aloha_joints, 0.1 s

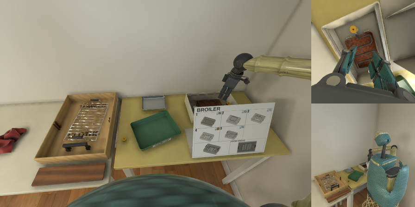R joints 120 64 45 100 100 68 155, 723 -480 180, 4 3 -100, -81 58 -2, 45. Torso joints 776. Base. Head -4 47. Camera 130 -7 764, 68 -5 -73, -7 -100 0
[2.089, 1.121, 0.785, 1.750, 1.747, 1.179, 2.704, 0.40, 0.776, 0.000, 0.000, 0.000, -0.068, 0.821]

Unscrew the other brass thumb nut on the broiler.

[2.067, 1.120, 0.783, 1.642, 1.771, 1.217, 2.802, 0.40, 0.777, 0.000, 0.000, 0.000, -0.068, 0.823]
